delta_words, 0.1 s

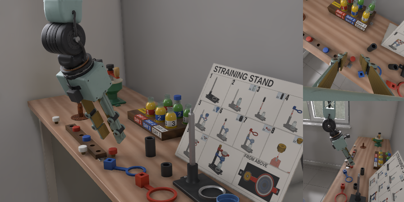R -144 473 1294, 27 90 34, 78 0 -62, 55. Base. Camera 554, -1 28 96, 100 5 0

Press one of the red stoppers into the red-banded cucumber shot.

R down 17 near 1 B500500500
